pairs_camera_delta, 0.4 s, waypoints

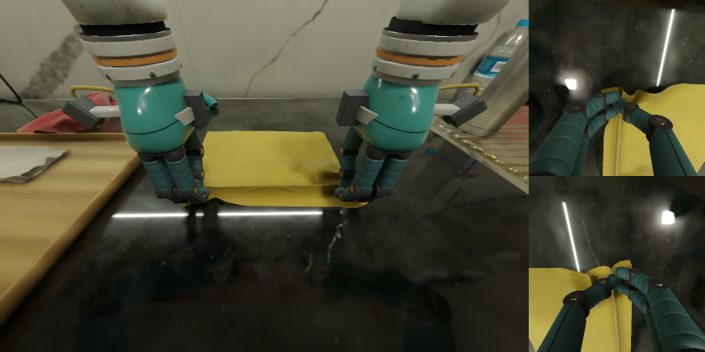R 122 16 255, 1 70 71, 0 71 -70, 0, tips 0 -5 146, 12 6 147, -12 5 147. L -99 18 253, 0 71 71, -1 -71 71, 0, tips 0 6 145, 12 -4 146, -12 -4 147. Base. Head 0 42. Camera 1052, 0 -74 -67

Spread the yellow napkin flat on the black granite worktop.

R: position x=+1 y=+4 z=-2 rotation rx=-0.1 ry=+0.0 rz=+0.0 thumb thumb_x=+0 thumb_y=+6 thumb_z=-6 index index_x=+0 index_y=-4 index_z=-4 middle middle_x=+0 middle_y=-3 middle_z=-3 | L: position x=-1 y=+4 z=-2 rotation rx=-0.1 ry=+0.0 rz=+0.0 thumb thumb_x=+0 thumb_y=-4 thumb_z=-5 index index_x=+0 index_y=+2 index_z=-3 middle middle_x=+0 middle_y=+2 middle_z=-3 | base forward=+0 left=+0 turn_left=+0.0
